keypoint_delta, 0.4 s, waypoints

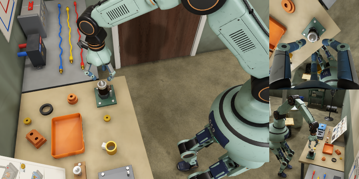R -132 638 575, 1 100 0, 90 -1 43, 53, tips 0 -34 147, 30 17 147, -30 17 147. Base. Camera 794, 0 79 61, 100 0 0

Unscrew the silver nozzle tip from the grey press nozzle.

R493541500492500499502502498t500499500i500500500m500500500 B500500500
